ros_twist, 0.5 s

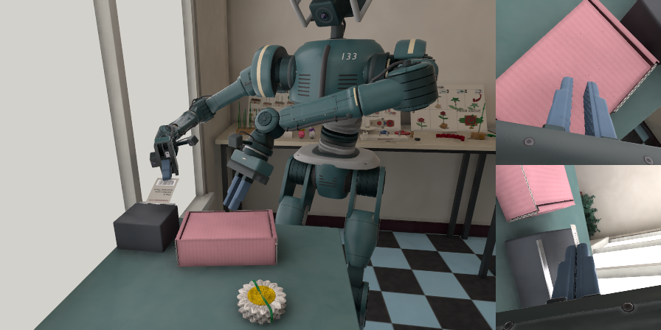R 499 -307 138, 71 62 -32, 32 12 94, 0. L 512 -99 113, 48 -26 -84, -47 -88 0, 14. Base. Camera 1087 266 431, -83 -46 -31, -48 88 -2

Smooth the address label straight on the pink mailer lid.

right_twist: {linear: {x: -0.005, y: 0.218, z: 0.000}, angular: {x: 0.00, y: 0.00, z: 0.16}}
right_gripper: {position: 0.000}
left_twist: {linear: {x: 0.047, y: 0.063, z: 0.020}, angular: {x: -0.01, y: -0.03, z: -0.69}}
left_gripper: {position: 0.014}
cmd_vel: {linear: {x: 0.000, y: 0.000}, angular: {z: 0.000}}
